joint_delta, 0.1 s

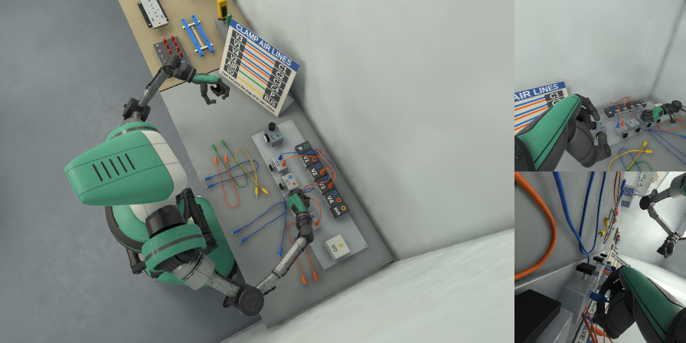R joints 49 53 -52 86 130 -47 -153, 588 -151 59, 77 46 -44, -52 86 -1, 1, tips 16 35 105, 18 57 108, 7 45 63, -10 43 56, -22 42 50. L joints 10 52 36 130 96 -80 35, 404 255 324, 8 -70 -71, -97 9 -21, 13, tips 17 -27 107, 18 -66 108, 6 -43 75, -10 -40 66, -22 -39 60. Torso joints 230. Base. Camera 217 -459 1425, 16 33 -93, 90 -43 0

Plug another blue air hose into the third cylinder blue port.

R498499500498500501497499t501504498i501496499m500500500r500499500l500500500 L500500499499500501500499t500500500i500500500m499500500r500501499l500500499 B500500500
